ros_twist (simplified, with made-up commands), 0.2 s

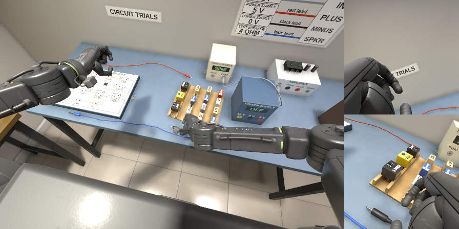R 438 46 855, 0 39 -92, 100 -1 0, 13, tips 15 22 91, 14 58 92, 6 36 62, -8 34 55, -18 33 50. L 475 291 1108, 54 -32 -78, -84 -21 -50, 8, tips 14 -25 90, 14 -55 92, 5 -36 62, -8 -34 56, -18 -33 50. Base. Head 13 58. Camera 120 17 1466, 51 12 -85, 22 -97 0

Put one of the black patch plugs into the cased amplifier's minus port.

right_twist: {linear: {x: 0.000, y: 0.002, z: -0.001}, angular: {x: 0.00, y: 0.00, z: 0.00}}
right_gripper: {position: 0.013}
right_thumb: {thumb_x: 0.000, thumb_y: 0.000, thumb_z: 0.000}
right_index: {index_x: 0.000, index_y: 0.000, index_z: 0.000}
right_middle: {middle_x: 0.000, middle_y: 0.000, middle_z: 0.000}
right_ring: {ring_x: 0.000, ring_y: 0.000, ring_z: 0.000}
right_little: {little_x: 0.000, little_y: 0.000, little_z: 0.000}
left_twist: {linear: {x: 0.000, y: 0.000, z: 0.000}, angular: {x: 0.00, y: 0.00, z: 0.00}}
left_gripper: {position: 0.009}
left_thumb: {thumb_x: 0.000, thumb_y: 0.000, thumb_z: 0.000}
left_index: {index_x: 0.000, index_y: 0.000, index_z: 0.000}
left_middle: {middle_x: 0.000, middle_y: 0.000, middle_z: 0.000}
left_ring: {ring_x: 0.000, ring_y: 0.000, ring_z: 0.000}
left_little: {little_x: 0.000, little_y: 0.000, little_z: 0.000}
cmd_vel: {linear: {x: 0.000, y: 0.000}, angular: {z: 0.00}}
head: {pan: 0.00, tilt: 0.00}
